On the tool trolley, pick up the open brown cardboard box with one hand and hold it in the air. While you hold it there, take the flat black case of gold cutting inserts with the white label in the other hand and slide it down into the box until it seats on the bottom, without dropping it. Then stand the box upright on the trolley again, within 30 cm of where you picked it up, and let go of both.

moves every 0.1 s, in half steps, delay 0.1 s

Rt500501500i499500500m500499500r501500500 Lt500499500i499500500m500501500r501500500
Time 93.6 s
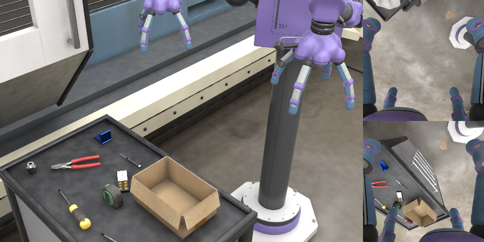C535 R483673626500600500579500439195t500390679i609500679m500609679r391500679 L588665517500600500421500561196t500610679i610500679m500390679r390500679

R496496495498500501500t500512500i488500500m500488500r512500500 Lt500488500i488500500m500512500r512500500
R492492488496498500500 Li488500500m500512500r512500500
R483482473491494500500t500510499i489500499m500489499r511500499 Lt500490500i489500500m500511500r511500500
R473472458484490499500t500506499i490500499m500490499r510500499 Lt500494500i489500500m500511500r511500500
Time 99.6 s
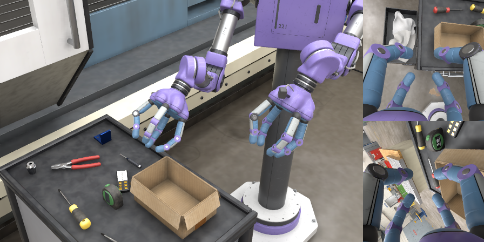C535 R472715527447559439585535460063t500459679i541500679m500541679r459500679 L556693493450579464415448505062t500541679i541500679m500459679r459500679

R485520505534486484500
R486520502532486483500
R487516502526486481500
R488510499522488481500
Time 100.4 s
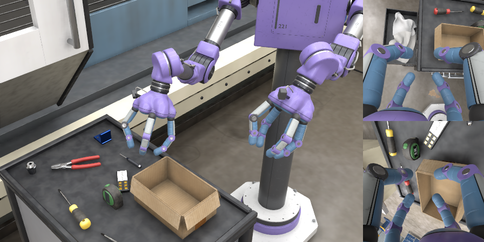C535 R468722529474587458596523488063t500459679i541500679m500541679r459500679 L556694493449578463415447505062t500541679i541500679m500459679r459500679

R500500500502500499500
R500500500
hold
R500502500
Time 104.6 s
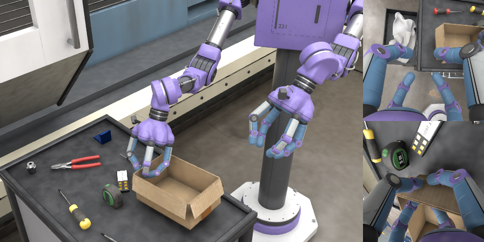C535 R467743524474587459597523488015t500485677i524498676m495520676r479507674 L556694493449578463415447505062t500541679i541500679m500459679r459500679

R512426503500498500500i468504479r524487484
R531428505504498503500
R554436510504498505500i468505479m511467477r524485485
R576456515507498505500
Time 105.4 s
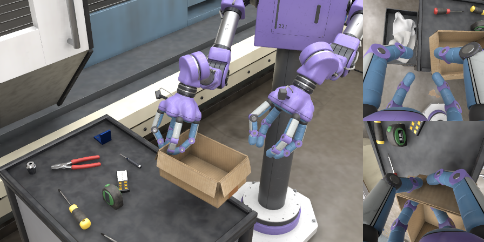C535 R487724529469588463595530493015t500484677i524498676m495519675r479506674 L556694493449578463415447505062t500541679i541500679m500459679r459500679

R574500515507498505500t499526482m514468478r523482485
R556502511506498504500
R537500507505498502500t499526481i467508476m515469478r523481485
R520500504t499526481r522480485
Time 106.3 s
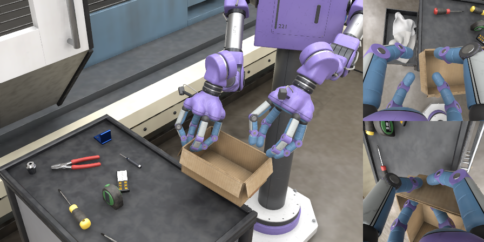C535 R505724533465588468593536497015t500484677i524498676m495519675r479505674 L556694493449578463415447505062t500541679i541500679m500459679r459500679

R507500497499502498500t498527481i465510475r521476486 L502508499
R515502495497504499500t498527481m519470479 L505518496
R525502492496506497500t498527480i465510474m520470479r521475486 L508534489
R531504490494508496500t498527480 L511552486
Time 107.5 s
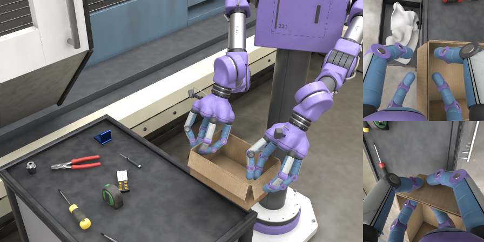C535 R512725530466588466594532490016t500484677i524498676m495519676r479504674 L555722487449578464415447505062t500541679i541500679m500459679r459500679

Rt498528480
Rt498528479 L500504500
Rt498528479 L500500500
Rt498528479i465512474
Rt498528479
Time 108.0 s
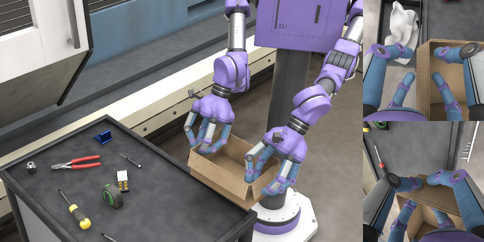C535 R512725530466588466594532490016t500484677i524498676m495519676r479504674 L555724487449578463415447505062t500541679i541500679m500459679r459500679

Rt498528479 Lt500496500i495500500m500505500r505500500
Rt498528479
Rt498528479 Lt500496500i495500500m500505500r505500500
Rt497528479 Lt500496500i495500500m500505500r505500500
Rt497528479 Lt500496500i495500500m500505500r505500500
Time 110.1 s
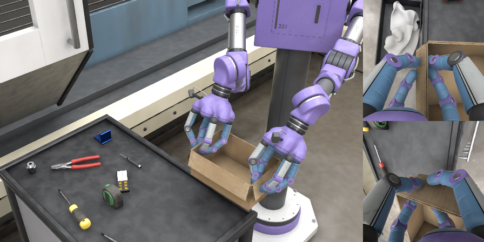C535 R513725530467588467594532490015t500484677i524498676m495519676r479505674 L555724487450578463415448505029t500519677i517496678m501470677r487505675

Rt497529479 Lr529492478
Rt497529478i466514474
Rt498522485i471507481m517475484r518483490 Li461509469r529491478
Rt499508495i490504495m504492496r506496497
Rt500499500i501500500m500501500r499500500
Rt500497500i503500500m501503500r497500500 Li461510469r529489478
Rt500495500i506501500m501504500r495499500
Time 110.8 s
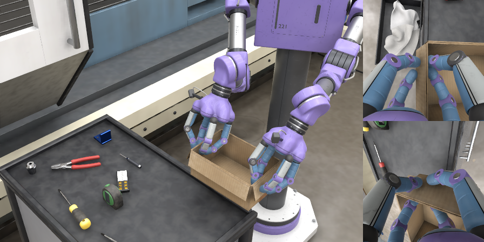C535 R513725530467588466594532490018t500483677i524498676m494520676r477506675 L555724487450578463415448504028t500519677i517496678m502471677r487504675

Rt500477501i521502502m504519502r479496503 Lt501476484i461512468m499536477r529488478
Rt500469501i534503502m505532501r465495503
Rt500479501i528502502m506530501r469494503 Lt501478485i461513468m498536476r527488480
Rt500489501i509501501m503514501r477495501
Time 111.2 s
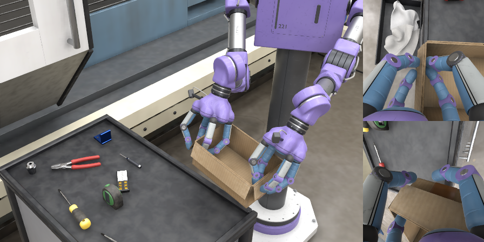C535 R512725530467588466594532490043t500468678i537499677m496531677r466504676 L555724487450578463415448504026t500516675i518496678m502471677r489504674

Ri496500501m502502501r485495501 Lt501480487i461515469m500536476r526486481
Ri493500500r484494501
R502492499m503500501r484493502 Lt501480487i461516468r526484481
R503484501r484493502 Lt501480487i461517468
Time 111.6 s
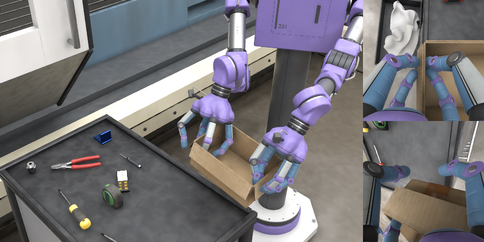C535 R512725530467588467594532490078t500451679i552500679m498550678r449503677 L555724487449578463415447504025t500516675i518495678m501471678r489504674

R505466506499500503500i499500500r484492502 Lt501481487i461517467m501536475r526483481
R507450510m503502501r484492502 Lt501481487i461518467m501537475r526482481
R510428511m503502501r486492502 Lt500480485i463505471m497530479r530496476
R509416514r492493501 Lm489516490r531495475
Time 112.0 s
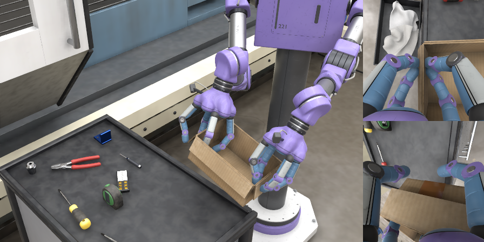C535 R513720531466588467594532489078t500451679i549500679m499549679r443501679 L554724487449578463416446504013t500514675i517495677m507482672r488504675

R510408515r495493501
R511414514r501498500 Lt500481487i464508472m488516491r532495474
R511426513m499500499r510501499 Li464509472r531495476
R505436511m498499499r514499498
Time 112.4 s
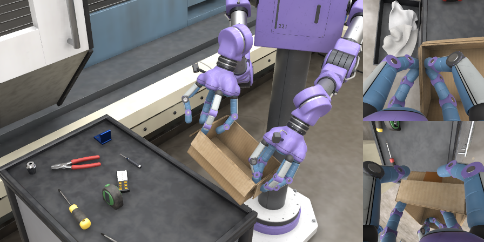C535 R516703534466588466594532490079t500451679i549500679m502550680r432498681 L554724487449578464416446504012t500513674i516493677m506482672r488506674

R500454509r517494498 Li465512472m490517489r531493475
R501474506r511499499 Lt500480485r530493476
R501490502r507501500
Rr504502500 Li466514472m491516490r531493475
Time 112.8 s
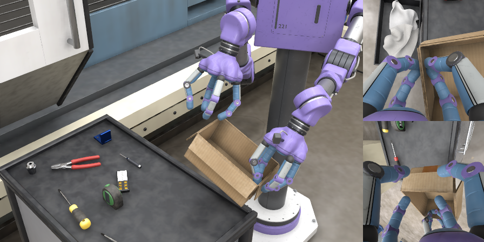C535 R517691536466588466594533490079t500451679i549500679m500549679r447498679 L555724487449578464415447504012t500514674i514492676m503482672r488507674

hold
Lt501479485i466515473m490515491
hold
R498502501500502500500 Lt501479485i466516472m490514492r532493474
R496504500499504498500
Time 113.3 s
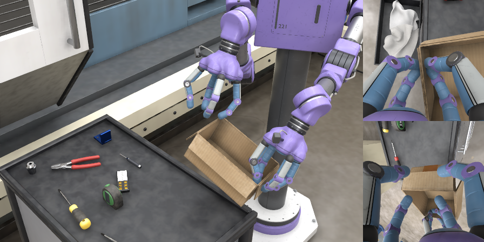C535 R517691536466588466594532489079t500451679i549500679m500549679r451500679 L555724487449578464415447504012t500514674i514492676m503482672r488507674

R490508498499510494500
R480514496498518492500 Lt501479485i466518472m489513493
R475518494496526491500
R471522494495530489500 Lt501479485m489512494r533494473
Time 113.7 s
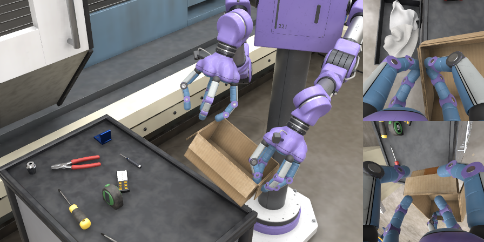C535 R515693535466589468594529482079t500451679i549500679m500549679r451500679 L555724487449578464415447504012t500514674i514492676m503482672r488507674

R466522494494534487500 Lt501480486i466519472m489511495
R463524493494534487500 Lt501479484i466519471m489511494r531493476
R465524492494534487500 Lt501479484i466520471r531491475
R466522494494536487500
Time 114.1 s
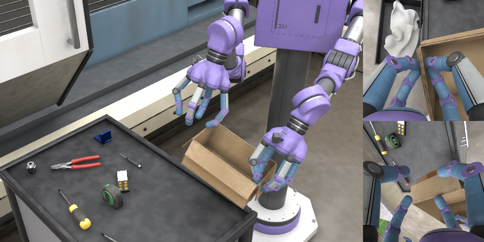C535 R507698534467591473588519456078t500451679i549500679m500549679r451500679 L555724487450578463415448504013t500515675i514492676m502482673r488507675

R466522494494536487500 Lt501478484i466522471m489510495r532491474
R466524494494534487500 Lt501478484m490509496
R464522495494534487500 Lt501477483i467523472m490508497r533490473
R465520497494536487500 Lt500479485i467508474m499523483r532491474
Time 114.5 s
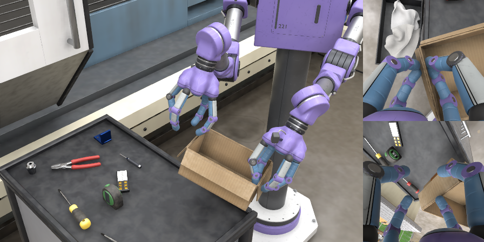C535 R501703533470593477575508434081t500451679i549500679m501552679r451500679 L555724487451579462414448504014t500516675i513492675m501482672r487509675

R469520495494536487500m499498500
R471522496494536487500m499500501 Lt500480487m497524482r530493476
R470520497494534487500m500501501
R470518497496534487500
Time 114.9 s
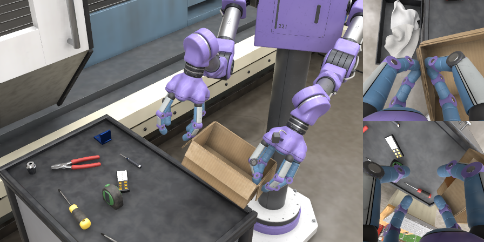C535 R494707532474595481555498417077t500451679i549500679m499548679r451500679 L555724487450578463415448504013t500515675i513491675m502482673r488507674

R472518498496534487500
R472518498494536487500 Li468509475
R473516500494536487500 Lt500481487r530493476
R475514499494534487500
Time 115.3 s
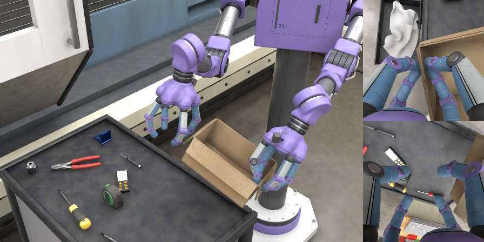C535 R488711532479596484531491405078t500451679i549500679m500549679r451500679 L555724487449578464415447504013t500514674i513491675m502482673r488507674

R475516499493534486500
R473516500493534486500
R474516501496534487500
R476514501496534487500
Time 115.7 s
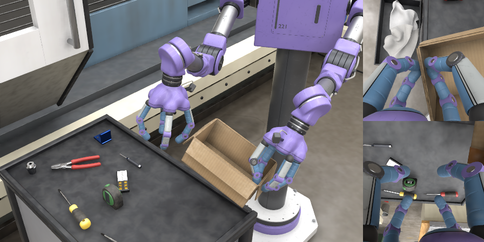C535 R483714532485598484505485401078t500451679i549500679m500549679r451500679 L555724487449578464415447504013t500514674i513491675m502482673r488507674

R478514500494536487500
R476514501493536486500
R479514501493534486500
R479514501494534487500
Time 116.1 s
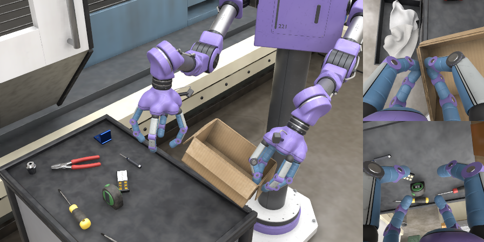C535 R478718532491598484478482404078t500451679i549500679m500549679r451500679 L555724487449578464415447504013t500514674i513491675m502482673r488507674

R479514501496534487500
R480512501495534485500 Lm497524482
R479512501493536486500
R480514501494536487500
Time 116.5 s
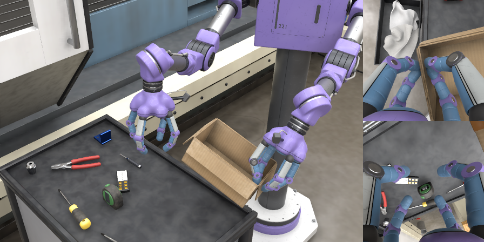C535 R474720532496598482452482414078t500451679i549500679m500549679r451500679 L555724487449578464415447504013t500514674i513491675m502482673r488507674

R480514501496534487500 Lm496524482
R480512501496534487500
R481512502493534486500 Li469510475
R481514502493534486500 Li468509475m498524483
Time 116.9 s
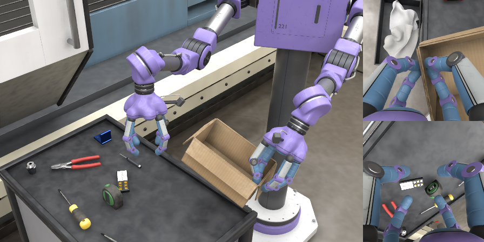C535 R470723532501598479430486430078t500451679i549500679m500549679r451500679 L555724487449578464415447504013t500514674i513491675m502482673r488507674

R479512501494536487500
R482512500496536487500
R482512500496534487500
R480512501493534486500
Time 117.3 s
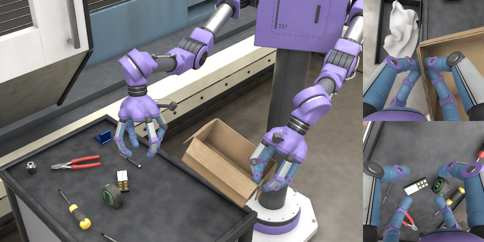C535 R467725532504597475415490448078t500451679i549500679m500549679r451500679 L555724487449578464415447504013t500514674i513491675m502482673r488507674

R480512501493536486500
R480512501494536487500
R480514501496534487500
R480514501496534487500
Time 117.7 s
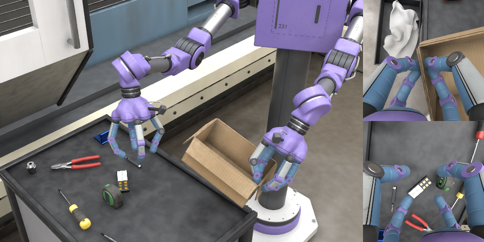C535 R462728532507595469403499475078t500451679i549500679m500549679r451500679 L555724487449578464415447504013t500514674i513491675m502482673r488507674

R482514500494534487500
R482514500494536487500
R480514501493536486500
R480514501493534486500
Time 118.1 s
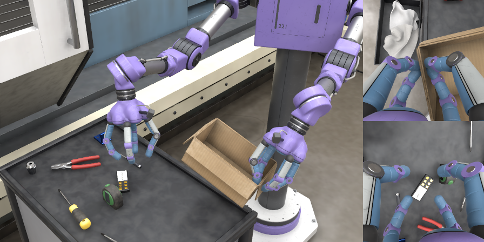C535 R458731531508593464400509501078t500451679i549500679m500549679r451500679 L555724487449578464415447504013t500514674i513491675m502482673r488507674

R480514501494534487500
R480516501494534487500
R480516501496536487500
R480516501496536487500
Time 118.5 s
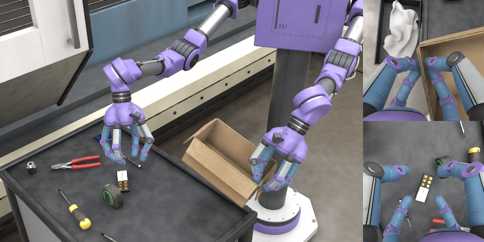C535 R455734531507591459404518522078t500451679i549500679m500549679r451500679 L555724487449578464415447504013t500514674i513491675m502482673r488507674

R480516501494534487500
R481518502494534487500
R483516502494532487500
R487514500495528489500
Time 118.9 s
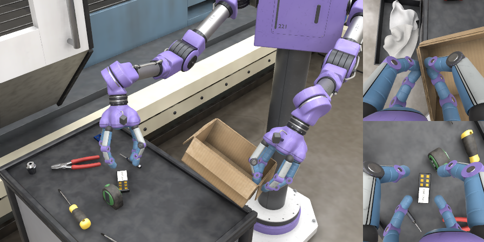C535 R450738531505588453417529547078t500451679i549500679m500549679r451500679 L555724487449578464415447504013t500514674i513491675m502482673r488507674

R489512501496520491500
R491508500497514495500
R496506500499508498500
hold
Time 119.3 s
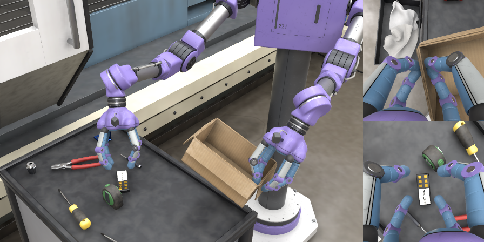C535 R448740531503587451426535557078t500451679i549500679m500549679r451500679 L555724487449578464415447504013t500514674i513491675m502482673r488507674

hold
hold
R499508503496500500500
R500518504493500499500
R499536507491500500500
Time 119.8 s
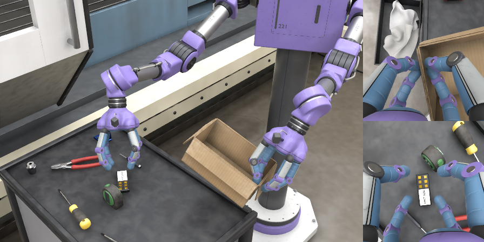C535 R448740531503587450426535558078t500451679i549500679m500549679r451500679 L555724487449578464415447504013t500514674i513491675m502482673r488507674

R498548505487500500500
R500556504488500499500
R499556503493500499500
R500544500
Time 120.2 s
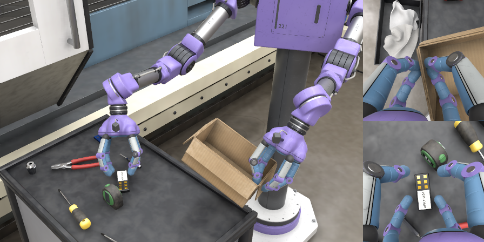C535 R447750532503582444427540555078t500451679i549500679m500549679r451500679 L555724487449578464415447504013t500514674i513491675m502482673r488507674

R501532502
R500520500
R500518500
Rm500501500
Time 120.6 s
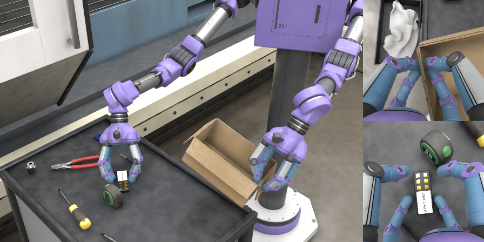C535 R447756532503582443427541554078t500451679i549500679m500549679r451500679 L555724487449578464415447504013t500514674i513491675m502482673r488507674

hold
Rm499503500
Rm499504501r498502501
Rr497502501
Rt500512500i488500500m499490501r510502501
Rr511501501
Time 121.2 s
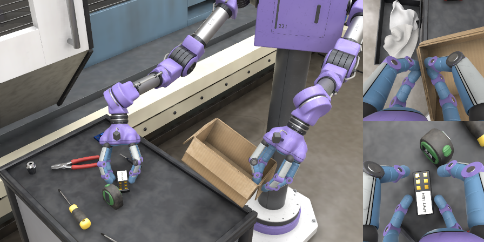C535 R447757532503582443427541554076t500451679i549500679m501547678r453499678 L555724487449578464415447504013t500514674i513491675m502482673r488507674

Rt500512500i488500500m499489500r511501500
Rt500504498i495500498m499495498r505501498
Rt500509495i486500493m499485493r515501493
Rt500515492i477500488m498475487r525502487
